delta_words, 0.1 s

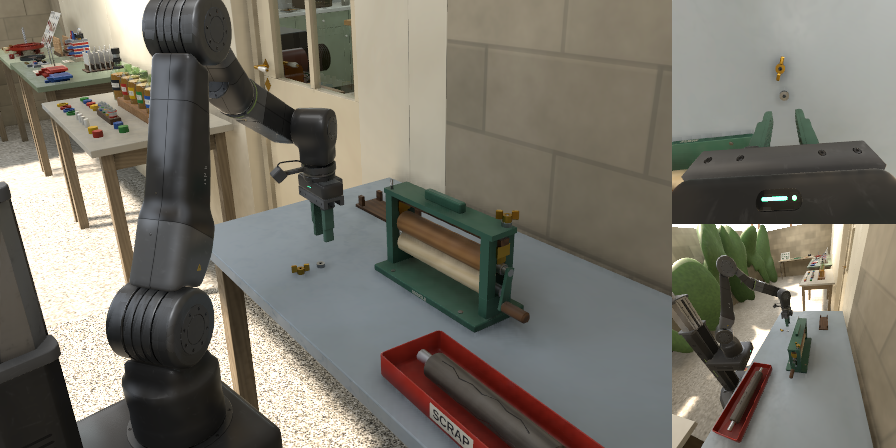R -57 541 1217, 0 100 0, -49 0 87, 32. Base. Camera 619, -2 40 92, 100 6 0

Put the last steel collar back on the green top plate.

R left 5 down 17 away 3 ccw 1
